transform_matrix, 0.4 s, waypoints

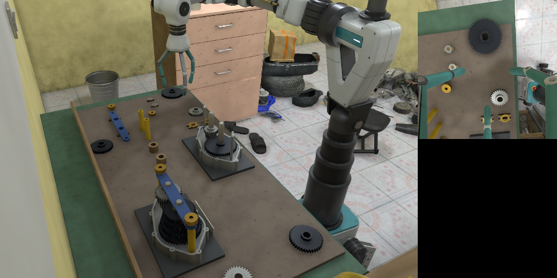R 514 -350 947, 0 1 -100, -85 53 0, 102, tips 0 -57 200, 50 29 199, -49 29 200. Base. Camera 870 830 1563, -31 -76 -57, -93 37 1
matrix: -0.526 -0.850 -0.001 0.514 -0.850 0.526 0.006 -0.350 -0.005 0.004 -1.000 0.947; gripper: 0.102; thumb: 0.000 -0.057 0.200; index: 0.050 0.029 0.199; middle: -0.049 0.029 0.200
base: 0.000 0.000 0.000

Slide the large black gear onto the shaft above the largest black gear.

matrix: -0.417 -0.909 0.003 0.517 -0.909 0.417 -0.001 -0.452 -0.001 -0.003 -1.000 0.903; thumb: 0.000 -0.058 0.200; middle: -0.050 0.028 0.200
